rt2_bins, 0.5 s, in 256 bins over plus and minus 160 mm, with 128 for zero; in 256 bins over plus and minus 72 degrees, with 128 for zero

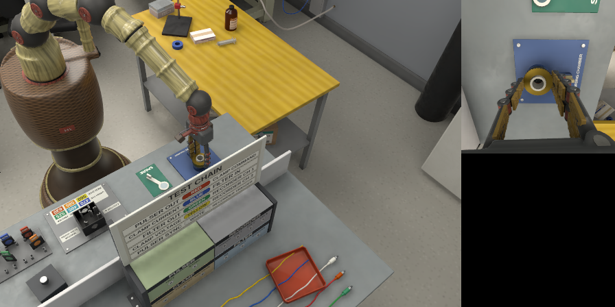R 646 413 57, 0 1 -100, -97 -25 0, 55. Base. Camera 1528 52 1261, -55 30 -78, 44 90 4

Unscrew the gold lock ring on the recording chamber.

0 128 128 130 128 128 233 166 128 128 128
